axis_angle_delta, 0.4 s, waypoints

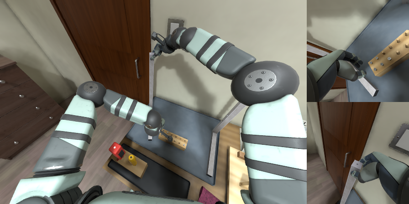R 677 67 452, 6 59 -80, 99 6 11, 7, tips 12 29 103, 12 61 104, 5 38 53, -8 36 47. L 432 -8 126, 0 0 -100, -97 25 0, 18, tips 12 -24 104, 20 -55 105, 5 -54 105, -9 -34 55. Base. Head 6 48. Camera 133 5 699, 67 7 -74, 10 -100 0

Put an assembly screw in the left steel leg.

right position: 0.1 0.1 -0.2; rotation: 0.12 -0.99 0.03 0.8; gripper: 0.0; thumb: 0.3 3.3 -1.9; index: 1.3 -5.3 -4.0; middle: 0.0 0.0 0.0; ring: 0.0 0.0 0.0
left position: -0.2 -0.9 -4.1; rotation: 0.15 -0.98 0.12 0.4; gripper: 1.8; thumb: 0.0 0.0 0.0; index: 0.0 0.0 0.0; middle: 0.0 0.0 0.0; ring: 0.0 0.0 0.0
base: 0.0 0.0 0.0
